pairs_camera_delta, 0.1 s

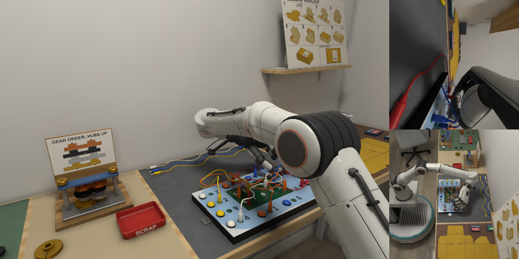R 293 132 759, 58 72 -38, 77 -33 54, 0, tips 23 56 153, 26 76 157, 9 64 90, -15 61 80, -31 59 73. Base. Camera 419, -3 -95 -31

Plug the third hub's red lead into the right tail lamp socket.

position x=+0 y=+1 z=-1 rotation rx=-0.4 ry=+0.1 rz=-0.1 thumb thumb_x=+1 thumb_y=-7 thumb_z=+2 index index_x=-1 index_y=+8 index_z=+0 middle middle_x=+0 middle_y=-4 middle_z=+11 ring ring_x=+1 ring_y=-5 ring_z=+10 little little_x=+2 little_y=-4 little_z=+9 | base forward=+0 left=+0 turn_left=+0.0
